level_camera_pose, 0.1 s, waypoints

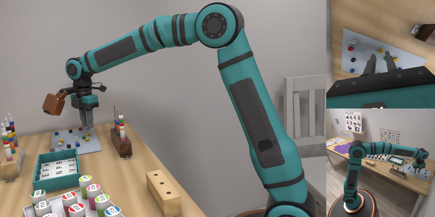R -320 327 1069, 0 100 0, 80 0 -59, 27. Base. Camera 379, -1 25 97, 100 6 0
R420582517500600500580500441027 B500500500

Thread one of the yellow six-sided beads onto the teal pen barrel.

R420585517500600500580500441027 B500499500
